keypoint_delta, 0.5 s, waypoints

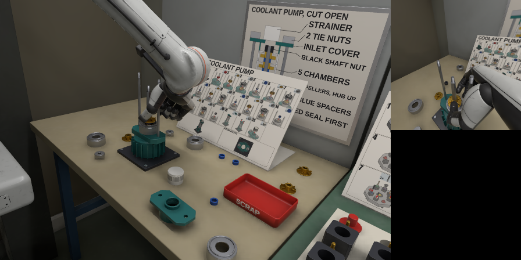R -119 324 787, -55 81 21, 36 0 93, 13, tips 25 42 155, 25 92 156, 9 61 104, -14 57 91, -30 55 83. Base. Camera 457, 3 41 91, 100 -7 0

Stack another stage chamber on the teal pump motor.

R500376500502500504498500496t500500500i500500500m500500500r500500502l500501502 B500500500
